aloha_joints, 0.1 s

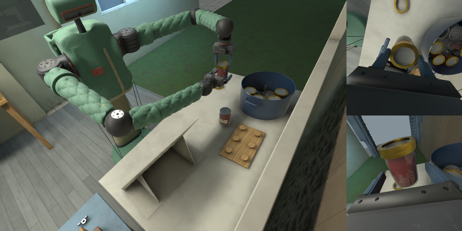R joints 81 -5 -100 83 0 10 -100, 603 540 992, -18 97 -14, 98 18 0, 106. L joints 83 85 -75 117 93 -98 148, 600 549 1060, 0 0 -100, 90 43 0, 71. Torso joints 650. Base. Camera 1180 -261 1621, -60 40 -70, 66 74 -14
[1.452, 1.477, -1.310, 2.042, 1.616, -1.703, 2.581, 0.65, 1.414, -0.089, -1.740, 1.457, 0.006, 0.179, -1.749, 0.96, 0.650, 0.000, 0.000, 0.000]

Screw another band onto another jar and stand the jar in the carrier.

[1.462, 1.462, -1.309, 2.038, 1.626, -1.715, 2.654, 0.56, 1.411, -0.102, -1.738, 1.445, -0.009, 0.174, -1.735, 0.87, 0.651, 0.000, 0.000, 0.000]
